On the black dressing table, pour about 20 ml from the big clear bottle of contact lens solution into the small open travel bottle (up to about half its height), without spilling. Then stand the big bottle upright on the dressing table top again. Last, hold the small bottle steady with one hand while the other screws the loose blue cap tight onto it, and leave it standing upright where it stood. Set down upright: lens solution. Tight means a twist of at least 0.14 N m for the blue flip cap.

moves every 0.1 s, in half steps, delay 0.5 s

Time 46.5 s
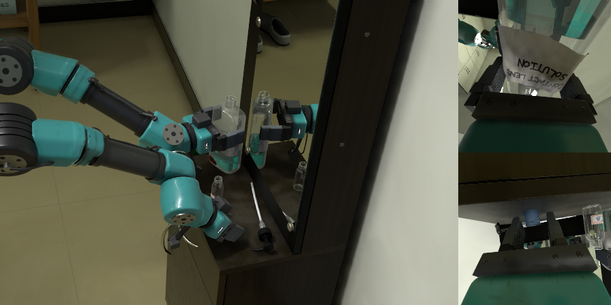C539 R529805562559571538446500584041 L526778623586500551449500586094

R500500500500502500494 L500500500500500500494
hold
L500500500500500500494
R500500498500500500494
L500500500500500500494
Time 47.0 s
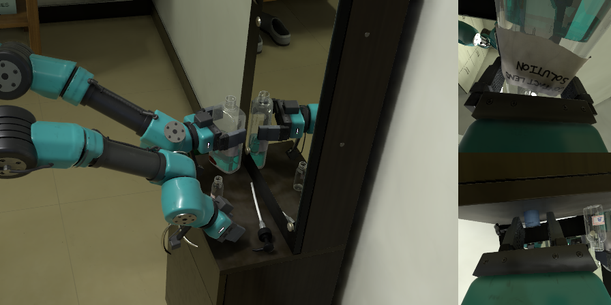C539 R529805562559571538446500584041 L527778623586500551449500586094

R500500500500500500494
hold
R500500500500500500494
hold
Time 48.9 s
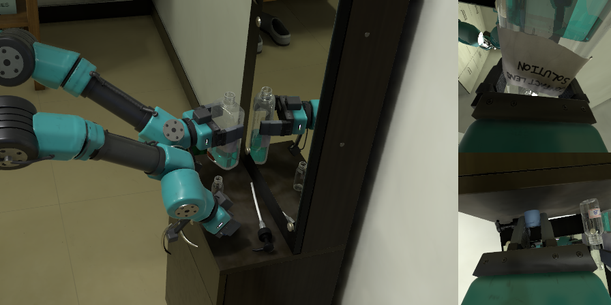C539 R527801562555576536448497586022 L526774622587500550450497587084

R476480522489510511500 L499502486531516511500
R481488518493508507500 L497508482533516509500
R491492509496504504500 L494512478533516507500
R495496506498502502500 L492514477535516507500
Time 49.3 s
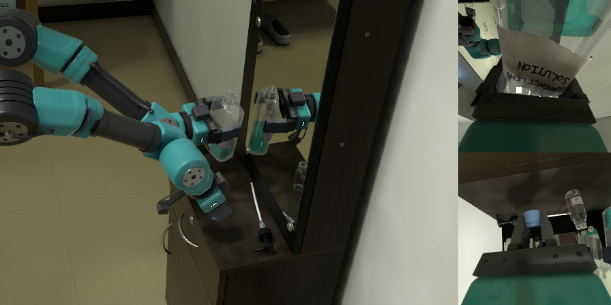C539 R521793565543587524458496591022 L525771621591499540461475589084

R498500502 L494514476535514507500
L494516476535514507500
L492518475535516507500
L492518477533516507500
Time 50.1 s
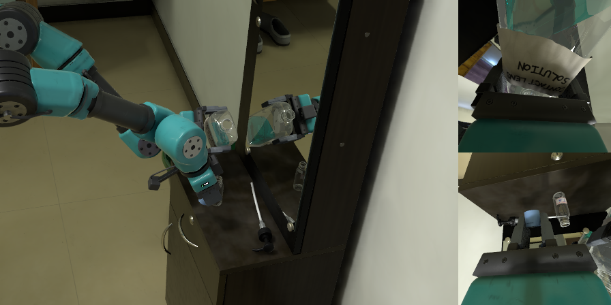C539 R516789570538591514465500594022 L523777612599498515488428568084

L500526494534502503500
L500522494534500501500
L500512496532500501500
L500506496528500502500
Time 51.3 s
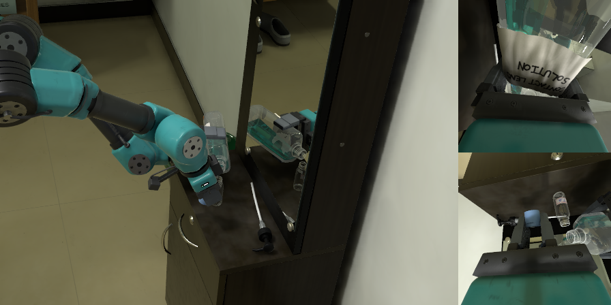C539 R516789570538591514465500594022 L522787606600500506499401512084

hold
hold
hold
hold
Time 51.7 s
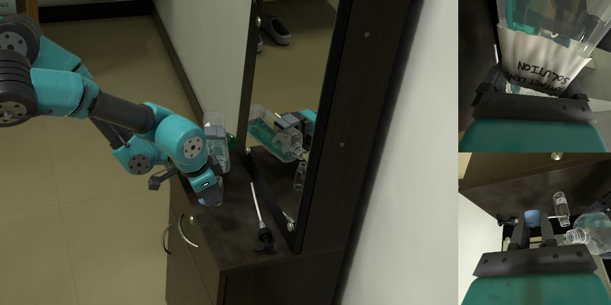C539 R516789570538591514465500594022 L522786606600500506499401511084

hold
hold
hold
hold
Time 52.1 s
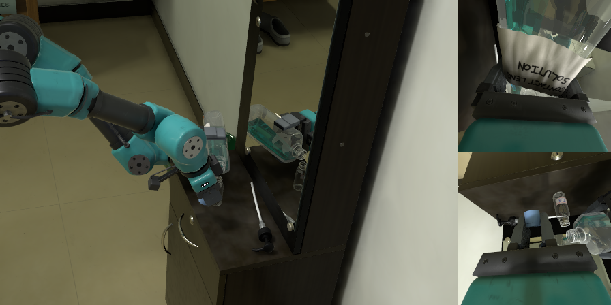C539 R516789570538591514465500594022 L522787606600500506499401511084

L500498500502500500500
hold
hold
L500500498502500500500
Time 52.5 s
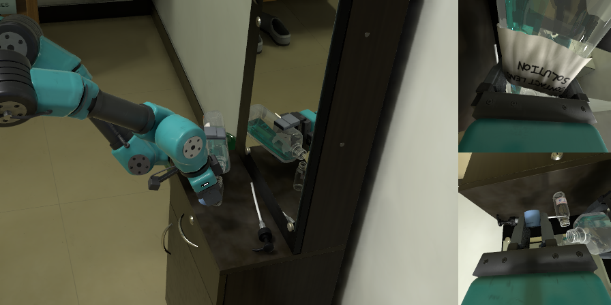C539 R516789570538591514465500594022 L522787606600500506499401511084

L500500498504500500500
L500500498504500500500
L498500500506500501500
L498500498508500501500
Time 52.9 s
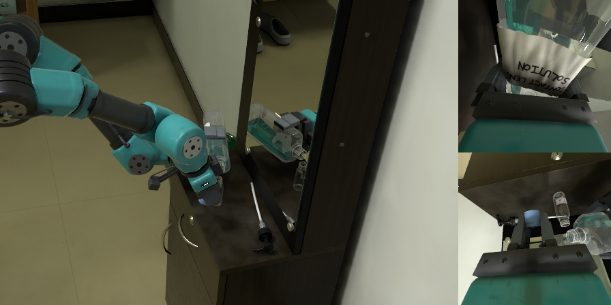C539 R516789570538591514465500594022 L522786606600500506499401511084

L500498498508500499500
L500500498508500499500
L500498498508500501500
L500496498508500501500
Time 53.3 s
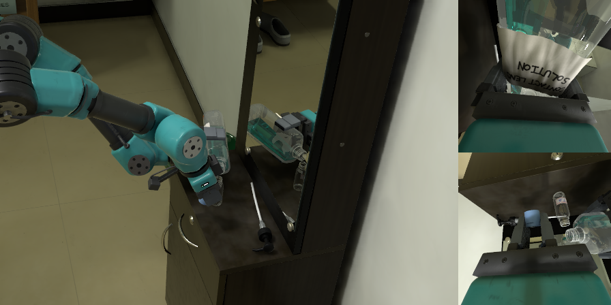C539 R516789570538591514465500594022 L522787606600500506499400508084

L500496498508500499500
L498496498508500499500
L500496498506500500500
L500496500504500500500
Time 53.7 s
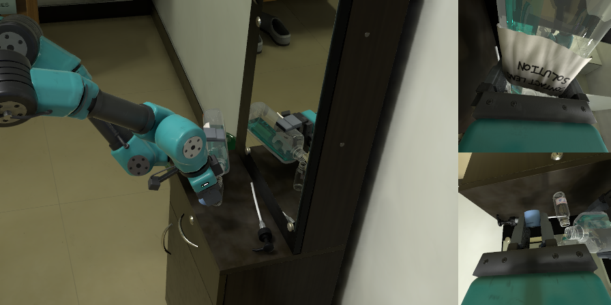C539 R516789570538591514465500594022 L521787605600500506500400503084

L500498500504500502500
hold
L500498500502500500500
hold
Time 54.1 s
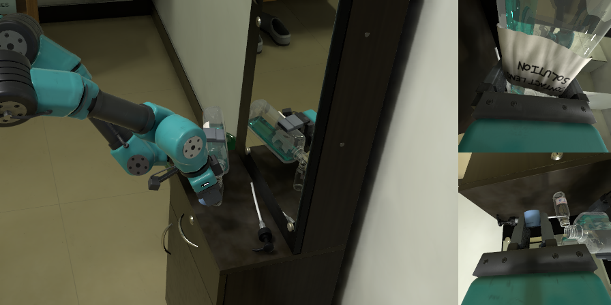C539 R516789570538591514465500594022 L521786605600500506500400497084

L500500500
hold
hold
hold
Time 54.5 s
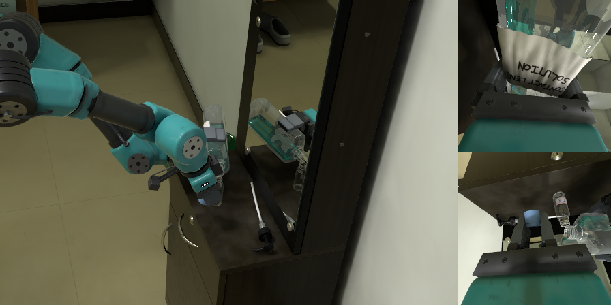C539 R516789570538591514465500594022 L521785605600500506501400495084

hold
hold
hold
hold
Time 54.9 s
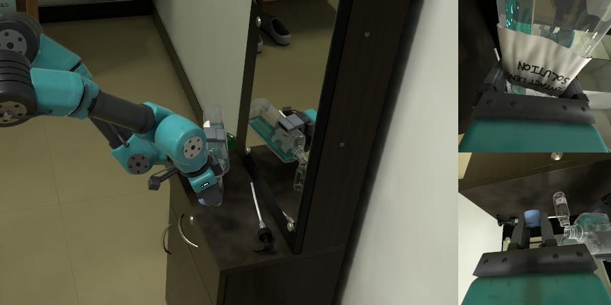C539 R516789570538591514465500594022 L521785605600500506500400495084

hold
hold
hold
hold
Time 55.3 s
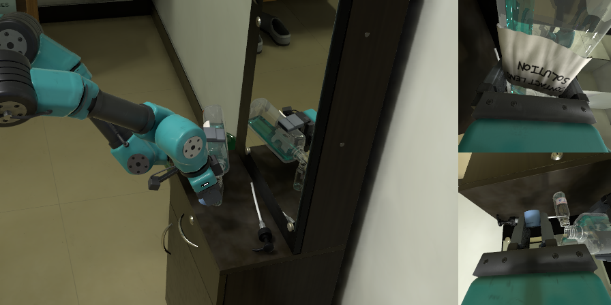C539 R516789570538591514465500594022 L521785605600500506500400495084

hold
hold
hold
hold
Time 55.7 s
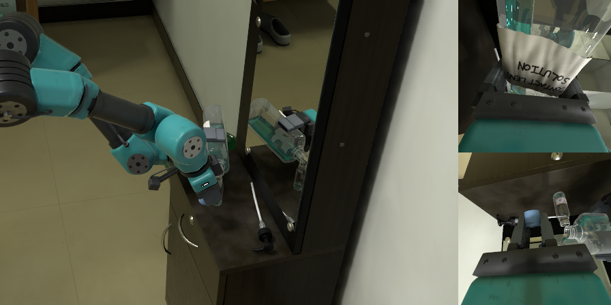C539 R516789570538591514465500594022 L521785605600500506500400495084

hold
hold
hold
hold
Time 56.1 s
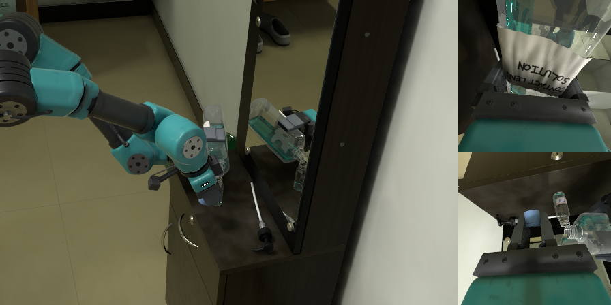C539 R516789570538591514465500594022 L521785605600500506500400495084

hold
hold
hold
hold
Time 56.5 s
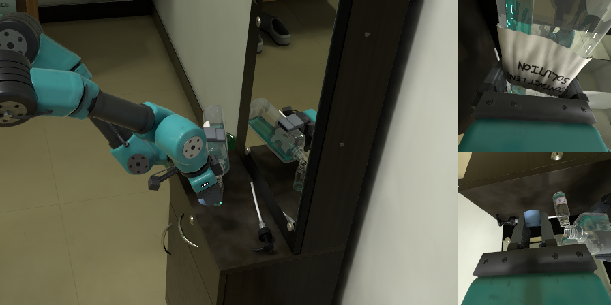C539 R516789570538591514465500594022 L521785605600500506500400495084

hold
hold
hold
hold
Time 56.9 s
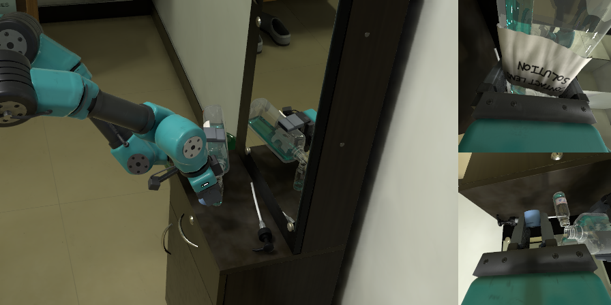C539 R516789570538591514465500594022 L521785605600500506500400495084

hold
hold
L500498500502500500500
hold
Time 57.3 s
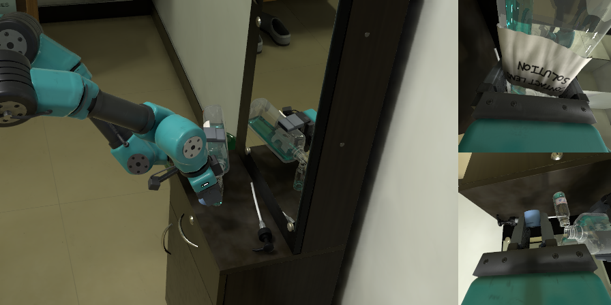C539 R516789570538591514465500594022 L521785605600500506500400495084

L500498500502500500500
hold
hold
hold
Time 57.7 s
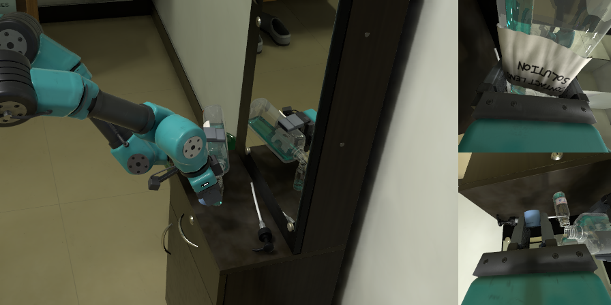C539 R516789570538591514465500594022 L521785605600500506500400495084

hold
hold
hold
hold
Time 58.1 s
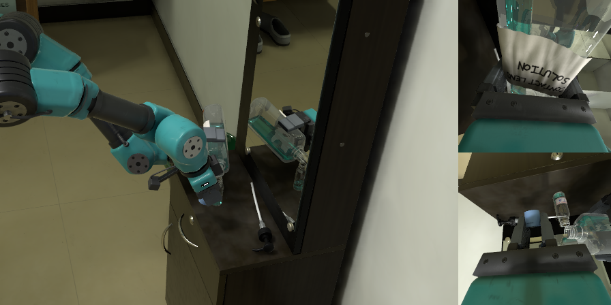C539 R516789570538591514465500594022 L521785605600500506500400494084

hold
hold
hold
hold
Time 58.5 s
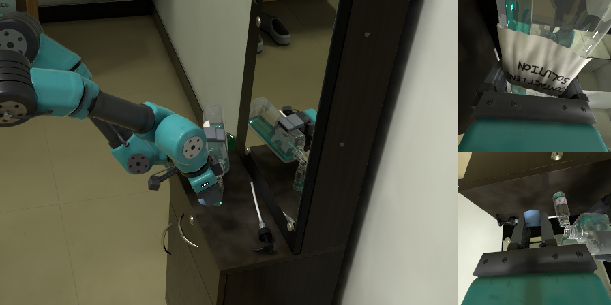C539 R516789570538591514465500594022 L521785605600500506500400494084

hold
hold
hold
L500498500502500500500
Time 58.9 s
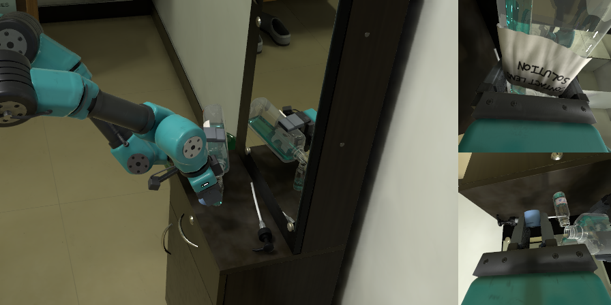C539 R516789570538591514465500594022 L521785605600500506500400494084

hold
hold
hold
hold
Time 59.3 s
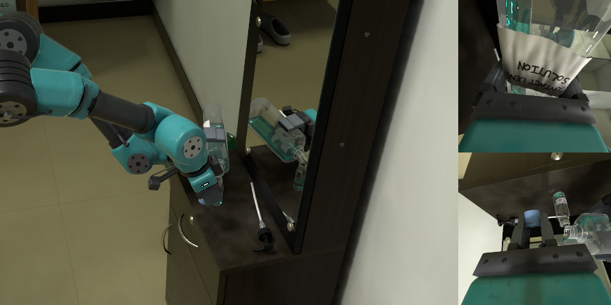C539 R516789570538591514465500594022 L521785605600500506500400494084

hold
hold
hold
hold
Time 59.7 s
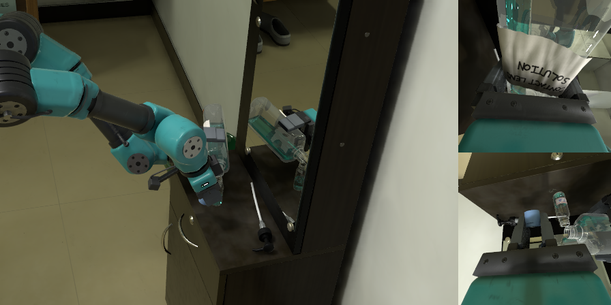C539 R516789570538591514465500594022 L521785605600500506500400493084

hold
hold
hold
hold
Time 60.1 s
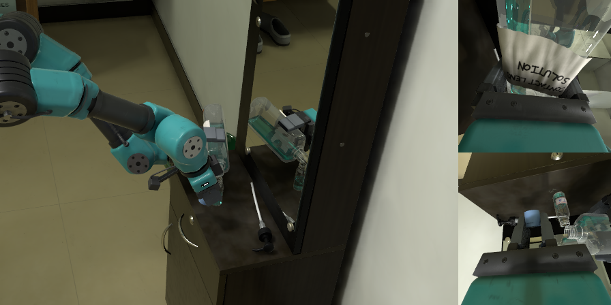C539 R516789570538591514465500594022 L521785605600500506500400493084

hold
hold
hold
L500504500494500500500
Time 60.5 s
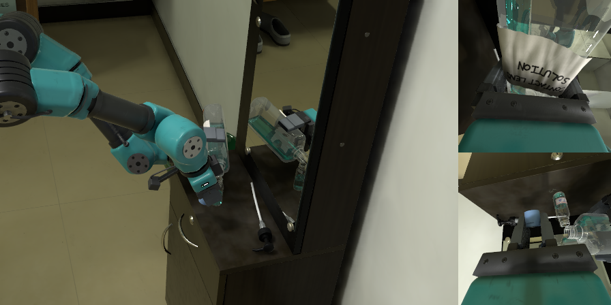C539 R516789570538591514465500594022 L521785605600500506500400493084

L500508502488500499500
L500512502484500497500
L500512502482500497500
L500506502482500499500
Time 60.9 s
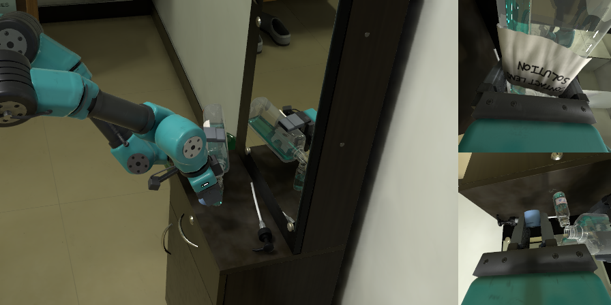C539 R516789570538591514465500594022 L521785605600500506500400493084

L500500504482500499500
L499494506476500498500
L499488506470500498500
L500480506466500499500
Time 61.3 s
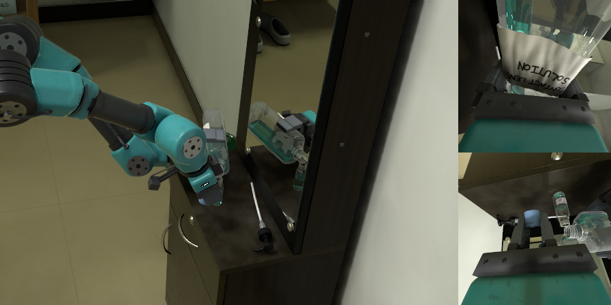C539 R516789570538591514465500594022 L521788605600500506499400505084

L500474506464500497500
L500472506466500497500
L503468508466498497500
L503472512466494497500
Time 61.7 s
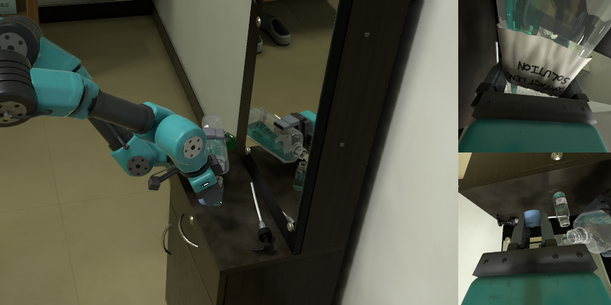C539 R516789570538591514465500594022 L521787606600500506498402521084

L505476518467490495500
L508480521467488493500
L508482523467486493500
L508482523467484493500
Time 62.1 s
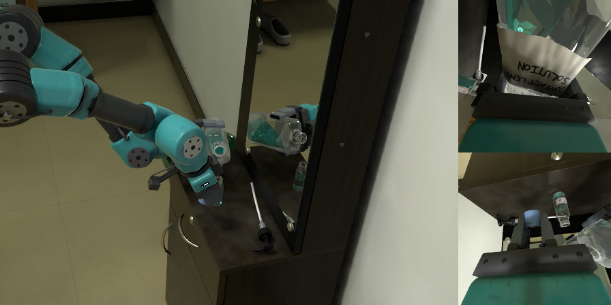C539 R516789570538591514465500594022 L521782608600500507497412547084

L508482523467484493500
L508482523469484493500
L508482523469484494500
L508484521467486493500
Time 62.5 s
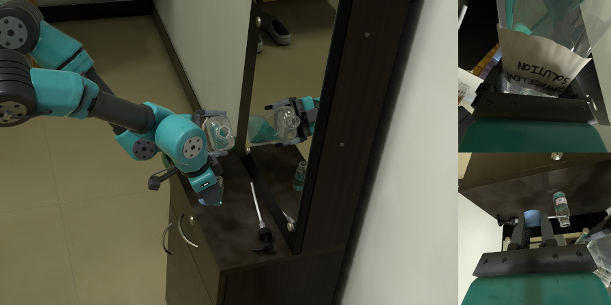C539 R516789570538591514465500594022 L522777612599498514489427568084

L506488520471488492500
L503494510484492495500
hold
L500498500
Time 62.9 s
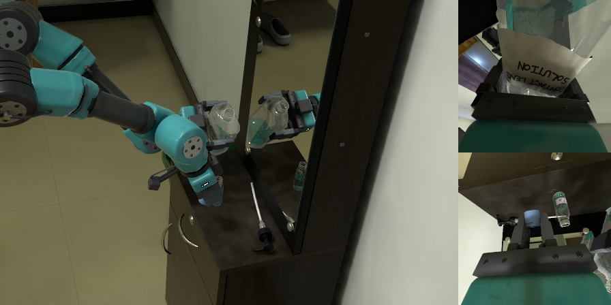C539 R516789570538591514465500594022 L524773617596498527476447581084

hold
hold
hold
hold
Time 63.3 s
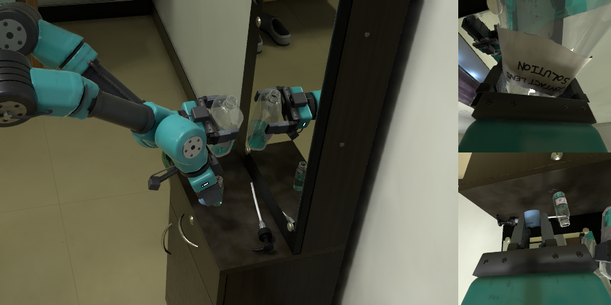C539 R516789570538591514465500594022 L525771620594499534468463587084

hold
L500500500
hold
hold
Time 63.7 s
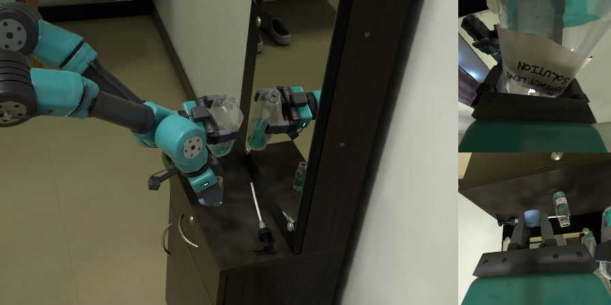C539 R516789570538591514465500594022 L525771620594499534468463587084

hold
hold
hold
hold
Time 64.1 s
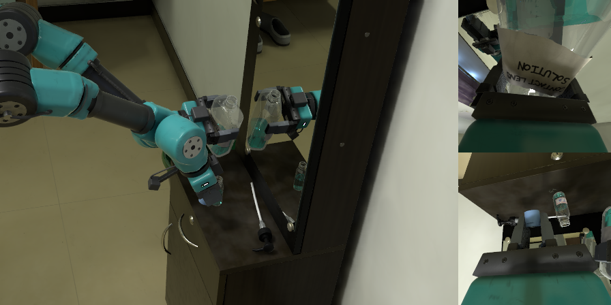C539 R516789570538591514465500594022 L525771620594499534468463587084

hold
hold
hold
R496498498498494502500
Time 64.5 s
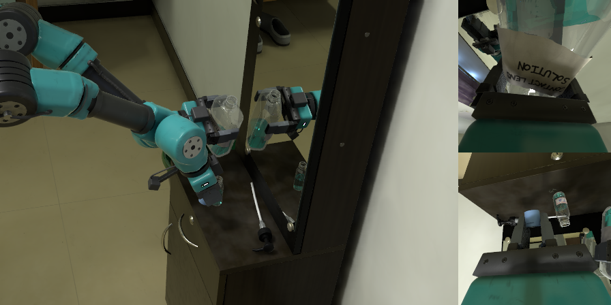C539 R516789570538591514465500594022 L525771620594499534468463587084

R490496495494488504500 L500500500498500500500
R483494489493480507500 L500500502494496499500
R477492486491472511500 L500502504490494495500
R475490484491470513500 L500506504483490491500
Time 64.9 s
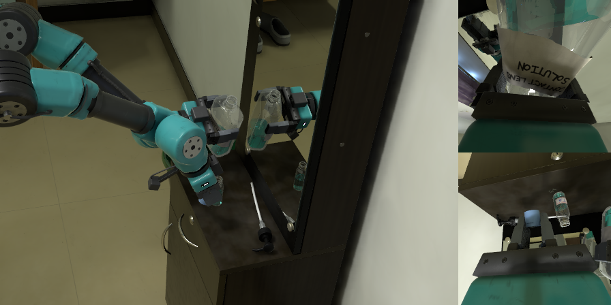C539 R516789570538591514465500594022 L525771620594499534468463587084

R475488486493468513500 L500508506477488490500
R475488484495468510500 L500508504473486490500
R473490484497468510500 L500508506473486488500
R473488484499466512500 L500512506477486490500
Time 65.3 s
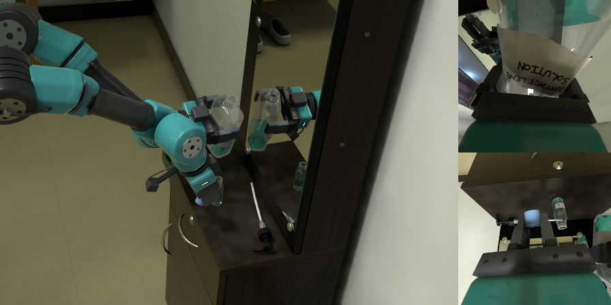C539 R513788568533593515454502589022 L525771620593499536466466588084

R475488486501466512500 L500512506481488492500
R477488486501466510500 L500516504487494493500
R479490488503470508500 L500518502494498497500
R483492489503476508500 L498516502498498500500
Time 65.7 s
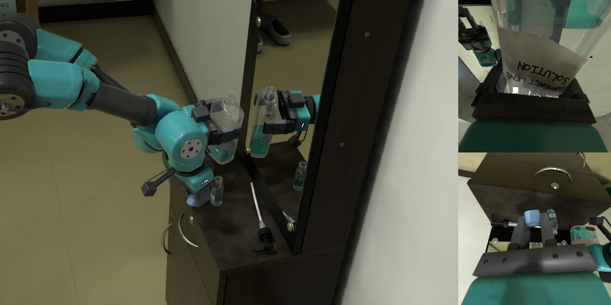C539 R507786565521596516434502575022 L525773621589499545456485588084

R487496493502484506500 L500508500
R494498497
R498498500500498500500
hold
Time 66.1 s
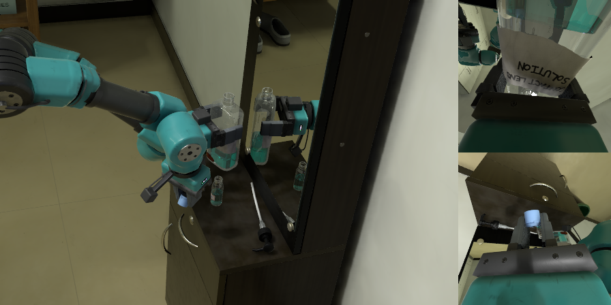C539 R502783562509597521417496556022 L525776623586500551449499586084

hold
R498500498500494502500 L500502500500500500510
R494498497498488502500
R489498493498480502500
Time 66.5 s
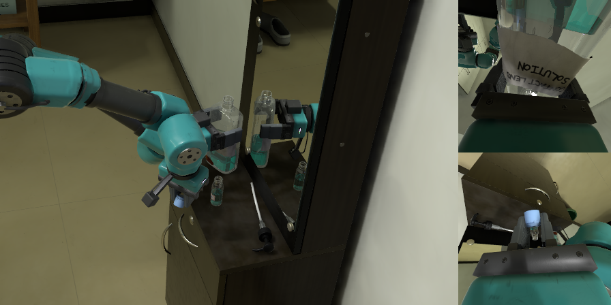C539 R500782560504597523412493547022 L525778623586500551449500586084

R485496493496472504500
R483494491497468506500 L498500498
R483494491499466506500 L496500496
R481494490499464506500 L494498495
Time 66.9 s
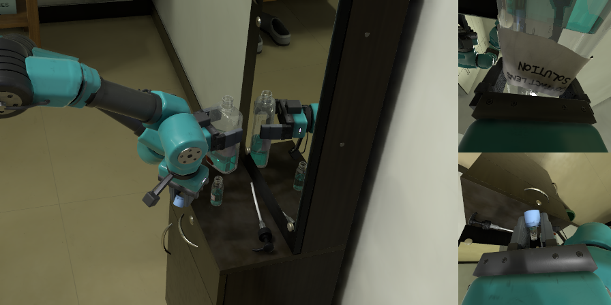C539 R499782560503597523411492544022 L525778623586500551449500586091

R481494492499464508500 L489500493
R483494491501464508500 L483500489
R483496491501464508500 L477500488
R481494492503466508500 L470500482
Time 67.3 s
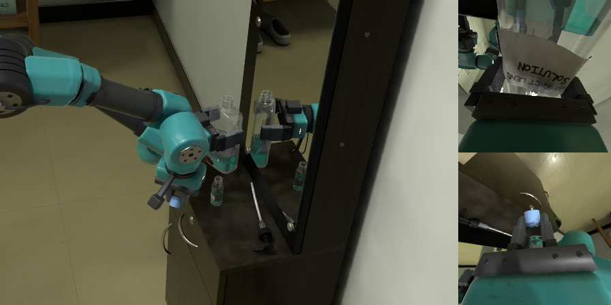C539 R496781559495598520403490524022 L525778622586500551449500586094

R481494492503466508500 L464498479
R483494489503466508500 L460500477
R481494490505464510500 L458500475
R481494490507464509500 L460502473498502500500
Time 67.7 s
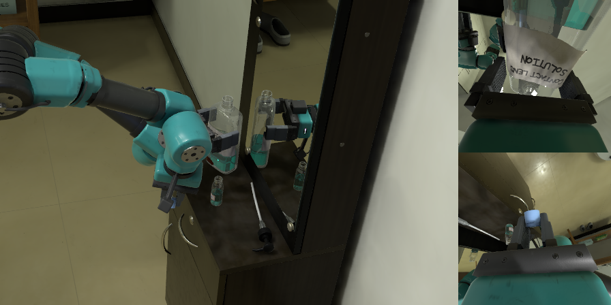C539 R492780556485597517401485497022 L522778620586500551449500586094

R481494492507466509500 L463506471498504502500
R481492492507466509500 L467510469500506504500
R483494491509466511500 L473516466500508506500
R483494489511466511500 L479518468499512506500
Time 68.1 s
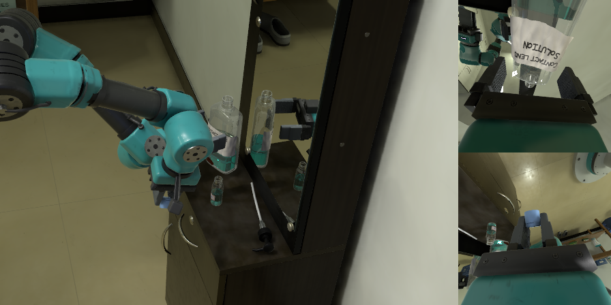C539 R488778554475596514407480471022 L514778616586500551449500586094

R481494490511466511500 L485524467497514508500
R481492492511468511500 L491526467497516508500
R481494492511468511500 L495528466499518510500
R483494491513468511500 L497528468499518510500
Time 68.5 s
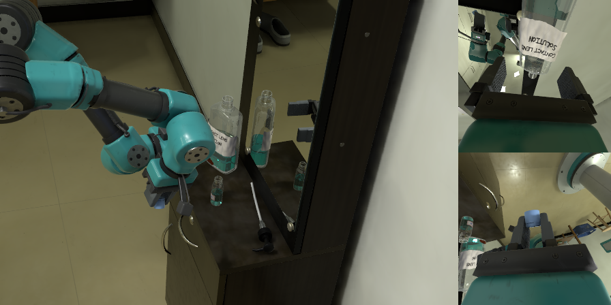C539 R484777552465593511419476446022 L506780609588502548452499588094

R483494491513468511500 L497528466497518508500
R483494491515470511500 L499528466497518508500
R483492491515470513500 L503528468497518508500
R483492489515470513500 L506528469497518508500
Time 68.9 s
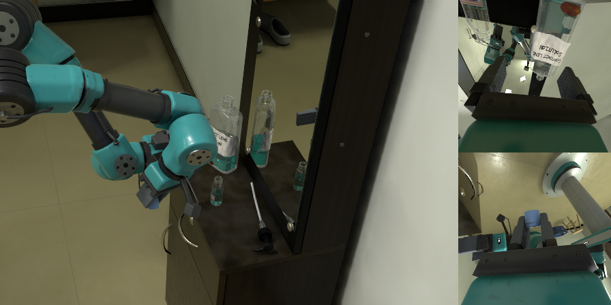C539 R480775550454589508438475426022 L503785602592509537463498593094

R481494492517470513500 L507528469497518508500
R483494491517472513500 L508524473497518508500
R483494491517472515500 L510524475499518506500
R483492491517474515500 L510520479498514504500
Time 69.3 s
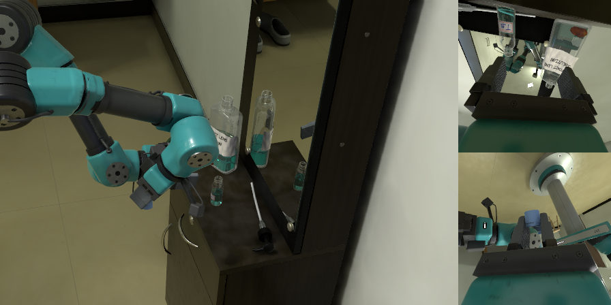C539 R476774548445584506459480411022 L503791594596516525475498597094

R485492493517476513500 L509516485498510504500
R490494495513482509500 L507510491498508504500
R494498497508488505500 L505508494498506502500
R496500498504494504500
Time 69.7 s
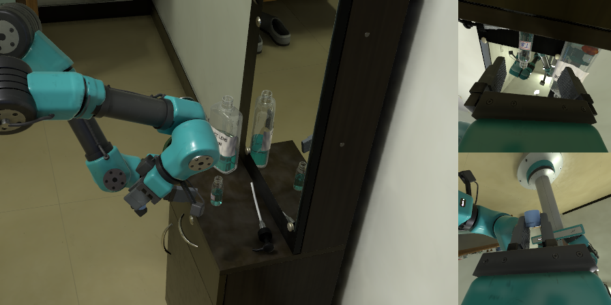C539 R473772546437577502482489402022 L505797588597522511489499599094

hold
hold
hold
R500500500 L510502501500500500494
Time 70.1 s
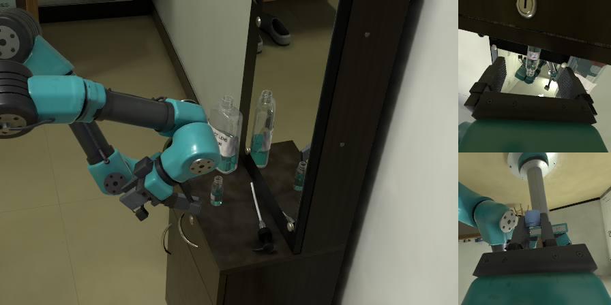C539 R470771545430572500499499400022 L507800585597525504496500600094

L522506500
L536510499500500500494
L546510500500500500494
L546510502500500500494
